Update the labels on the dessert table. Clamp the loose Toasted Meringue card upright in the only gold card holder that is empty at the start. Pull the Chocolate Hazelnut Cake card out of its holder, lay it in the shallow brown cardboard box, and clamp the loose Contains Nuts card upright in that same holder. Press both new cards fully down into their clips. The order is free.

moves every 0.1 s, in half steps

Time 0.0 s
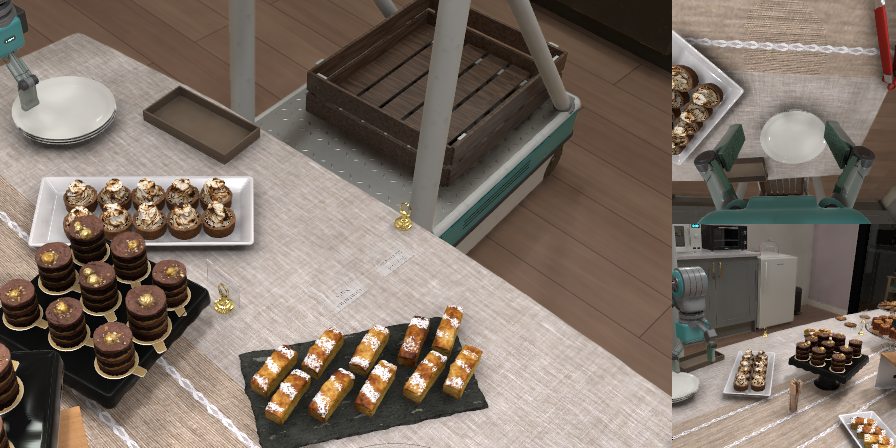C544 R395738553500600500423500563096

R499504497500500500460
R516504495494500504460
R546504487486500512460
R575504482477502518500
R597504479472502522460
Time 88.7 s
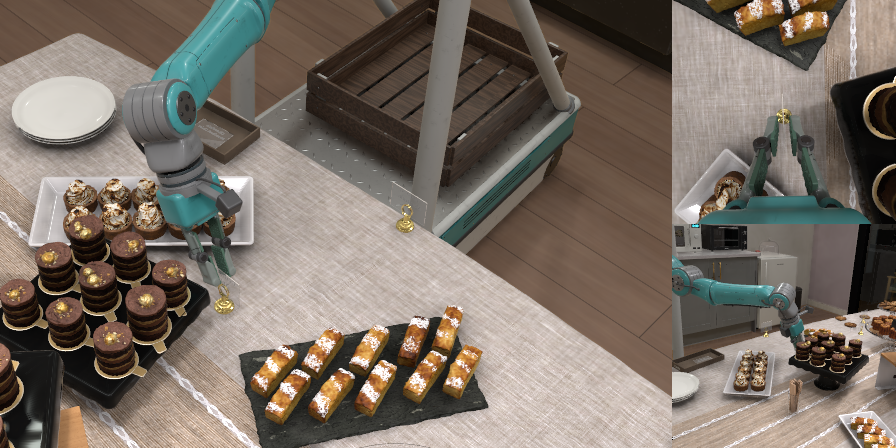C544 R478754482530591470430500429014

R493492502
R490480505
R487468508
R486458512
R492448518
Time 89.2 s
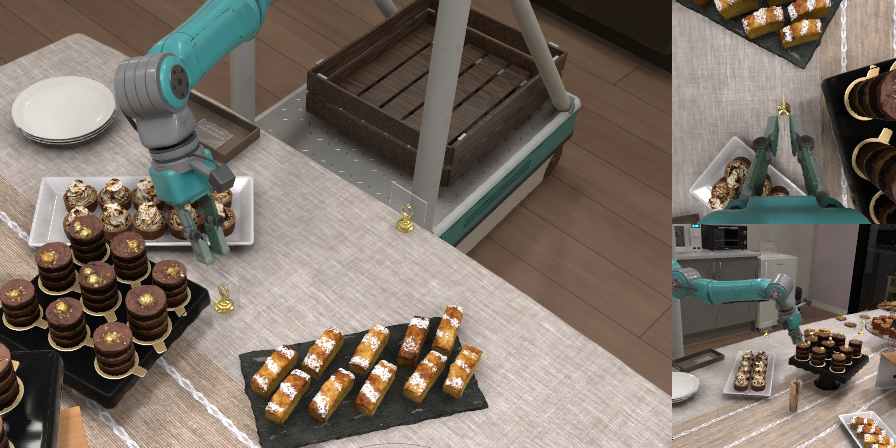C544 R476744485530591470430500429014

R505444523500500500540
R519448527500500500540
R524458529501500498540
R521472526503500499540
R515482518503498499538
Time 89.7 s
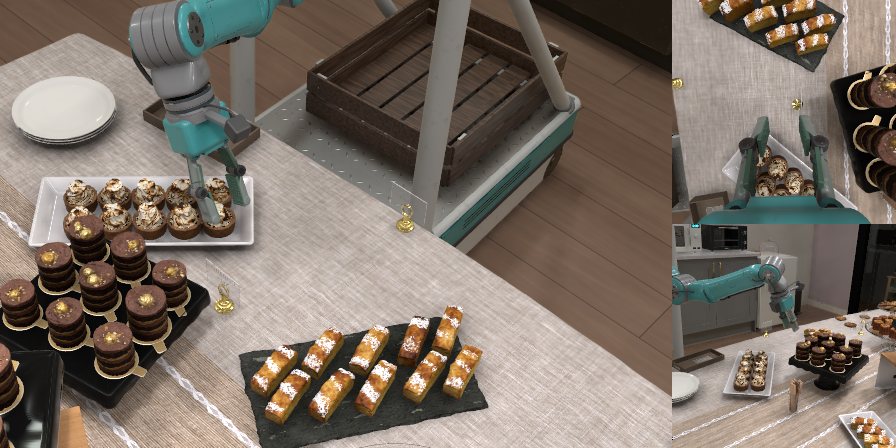C544 R481732492530591470430500429049

R508494509
R502500501500500500500
R499504497
hold
hold
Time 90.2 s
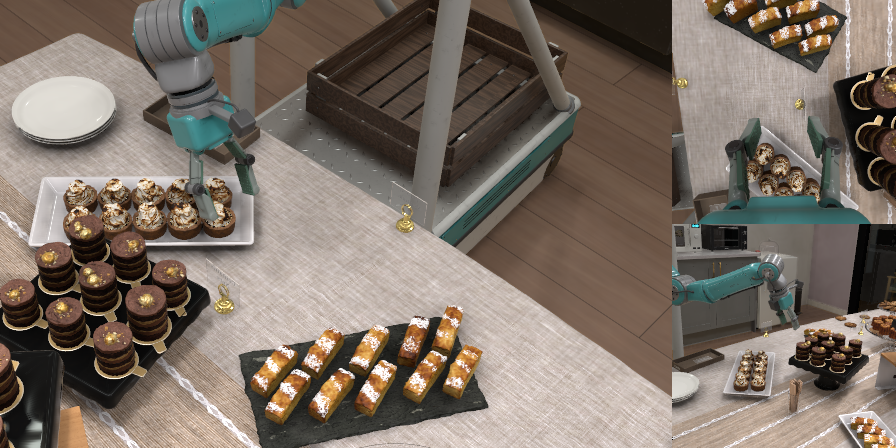C544 R482731493530591470430500429060

hold
hold
hold
hold
hold
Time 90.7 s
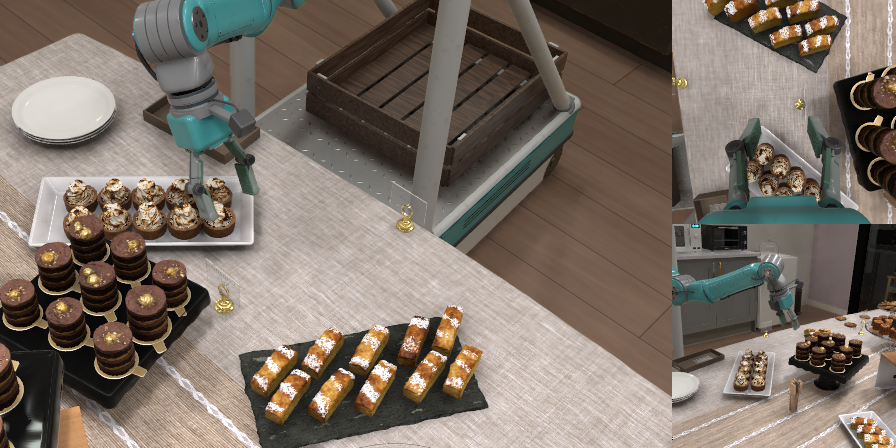C544 R482731493530591470430500429060

done
